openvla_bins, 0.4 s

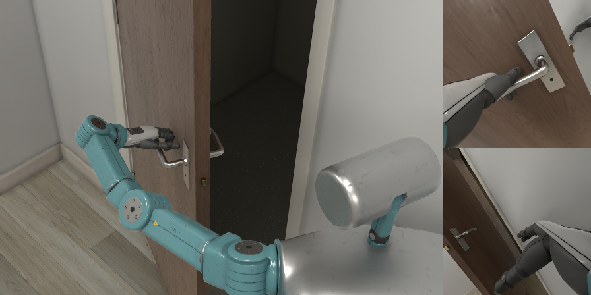R 336 214 1665, -95 3 31, 18 -76 63, 96, tips 15 -12 123, 21 106 124, 4 106 125. L -169 27 1767, 33 62 71, -74 64 -21, 0, tips 65 -95 79, 23 -74 103, 5 -77 109. Camera 2202, 2 -73 -68

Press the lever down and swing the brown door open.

128 128 128 128 128 128 255 128 128 128 128 128 128 128 128 128 123 113 111 128 127 127 0 128 128 129 129 127 128 128 127 129
